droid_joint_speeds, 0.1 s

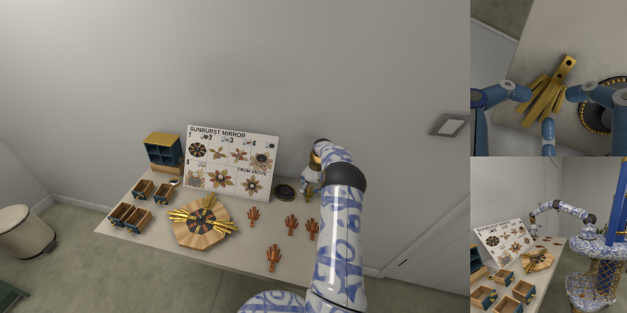R joints 16 60 2 57 -2 64 -89, 651 -159 17, -1 0 -100, 25 97 0, 46, tips 0 -31 133, 27 15 132, -27 15 133. Torso joints 501. Base. Camera 26 155 717, 78 4 -63, 5 -100 0

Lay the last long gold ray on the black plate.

[0.00, 0.02, 0.00, -0.02, 0.00, 0.00, 0.00, 0.69, 0.000, 0.000, 0.000, -0.016, -0.012, 0.001, 0.031, -0.010, 0.001, 0.000, 0.000, 0.000, 0.00]
